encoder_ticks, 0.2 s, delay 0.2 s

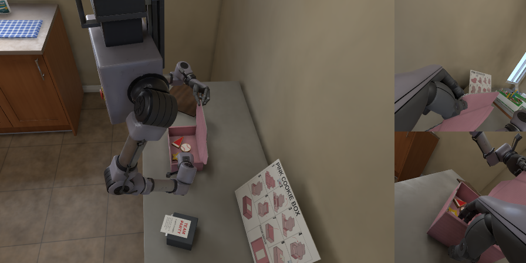R joints -29 -1 88 -121 57 71, 204 -49 46, 10 20 -97, 25 94 22, 52, tips 14 13 124, 24 80 125, 5 80 125, -11 39 64, -27 38 59. L joints -9 20 89 -80 73 150, 355 127 279, -33 -85 -40, -89 42 -18, 0, tips 16 -39 124, 21 -52 126, 5 -49 123, -12 -41 57, -27 -39 53. Torso joints 629. Base. Camera -99 -780 1252, 29 58 -76, 93 -36 8
1713,2041,3046,671,2701,2851,52,14,13,124,24,80,125,5,80,125,-11,39,64,-27,38,59,1949,2279,3058,1140,2873,3757,0,16,-39,124,21,-52,126,5,-49,123,-12,-41,57,-27,-39,53,629,0,0,2048

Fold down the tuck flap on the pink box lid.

1739,2035,3000,655,2713,2860,52,15,13,124,24,80,125,5,80,125,-11,45,83,-27,38,59,1925,2265,3040,1242,2873,3503,0,21,-78,100,19,-25,112,5,-35,114,-12,-43,56,-27,-40,51,627,0,0,2048
